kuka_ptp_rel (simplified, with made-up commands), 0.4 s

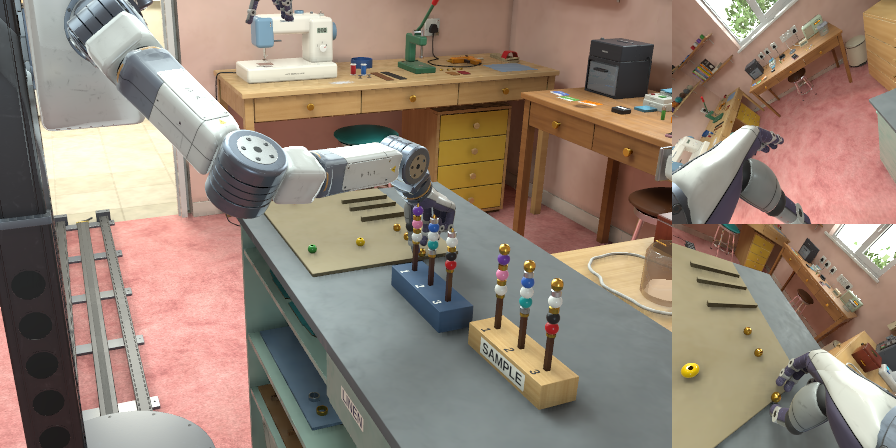R joints 37 52 -48 86 67 -47 -10, 593 -301 34, 0 0 -100, 85 52 1, 26, tips 15 26 125, 24 67 125, 6 67 125, -10 40 66, -22 39 60. L joints 79 74 -51 117 69 -96 52, 500 375 385, 0 0 -100, -96 -29 0, 96, tips 15 12 123, 21 -106 124, 4 -106 125, -13 -107 122, -28 -104 102. Torso joints 760. Base. Camera -22 -1452 591, 33 87 -37, 93 -36 0

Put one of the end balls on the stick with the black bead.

R: PTP_REL {A1 -0.37, A2 -0.47, A3 -0.15, A4 -0.84, A5 -0.07, A6 0.69, A7 -0.55}
R: GRIP(25.7)
